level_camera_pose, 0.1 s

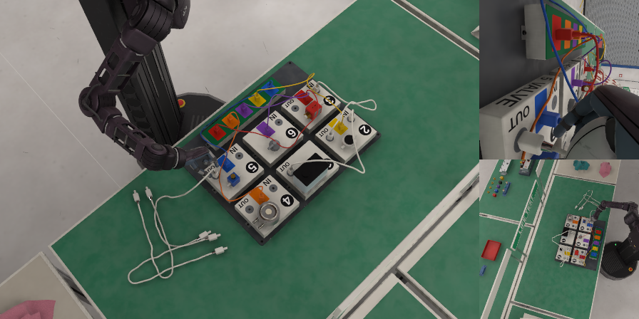R -160 1405 656, 61 69 -39, 54 1 84, 15, tips 13 20 105, 13 59 105, 5 36 59, -8 34 54, -18 33 49. Base. Camera 1486, -5 90 44, 100 5 0
R460851414561569461554501584015t500500500i500500500m500500500r500500500l500500500 B500500500

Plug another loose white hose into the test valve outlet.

R456847417561569461554501584017t500499500i500501500m500500503r500501501
